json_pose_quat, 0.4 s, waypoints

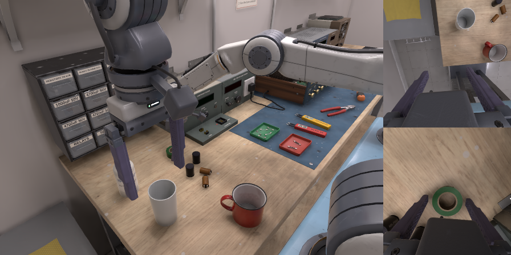R 875 -20 819, 12 12 -99, 72 -69 0, 80. L 549 265 1107, 0 0 -100, 0 -100 0, 80. Camera 311 405 1359, 62 -57 -53, -70 -72 -5
{"right": {"position": [0.875, -0.020, 0.819], "rotation": [0.033, -0.917, -0.389, -0.078], "gripper": 0.080}, "left": {"position": [0.549, 0.265, 1.107], "rotation": [0.000, -1.000, 0.000, 0.000], "gripper": 0.080}}

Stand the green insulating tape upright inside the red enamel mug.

{"right": {"position": [0.875, -0.019, 0.817], "rotation": [0.033, -0.917, -0.389, -0.079], "gripper": 0.040}, "left": {"position": [0.548, 0.265, 1.107]}}
